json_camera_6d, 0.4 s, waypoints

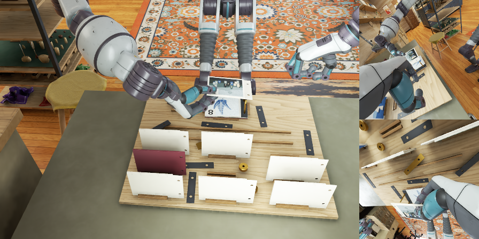R 98 -80 1015, 84 -35 42, -2 75 66, 0, tips 21 45 153, 30 66 154, 6 66 154. L 389 -121 1001, 5 71 70, 99 4 -12, 13, tips 24 -34 134, 26 -81 135, 9 -54 93. Base. Camera 772, -5 -71 -70
{"right": {"position": [0.098, -0.080, 1.015], "rotation": [0.541, 0.568, -0.620, -0.023, 0.747, 0.664], "gripper": 0.000, "thumb": [0.021, 0.045, 0.153], "index": [0.030, 0.066, 0.154], "middle": [0.006, 0.066, 0.154]}, "left": {"position": [0.389, -0.121, 1.001], "rotation": [0.109, -0.702, 0.704, 0.993, 0.038, -0.116], "gripper": 0.013, "thumb": [0.024, -0.034, 0.134], "index": [0.026, -0.081, 0.135], "middle": [0.009, -0.054, 0.093]}, "base": [0.000, 0.000, 0.000]}

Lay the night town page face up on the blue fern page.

{"right": {"position": [0.092, -0.078, 1.028], "rotation": [0.544, 0.603, -0.583, -0.018, 0.704, 0.710], "gripper": 0.000, "thumb": [0.022, 0.057, 0.149], "index": [0.030, 0.059, 0.151], "middle": [0.006, 0.062, 0.152]}, "left": {"position": [0.389, -0.121, 1.001], "rotation": [0.109, -0.702, 0.704, 0.993, 0.038, -0.116], "gripper": 0.013, "thumb": [0.024, -0.034, 0.134], "index": [0.026, -0.081, 0.135], "middle": [0.009, -0.054, 0.092]}, "base": [0.000, 0.000, 0.000]}
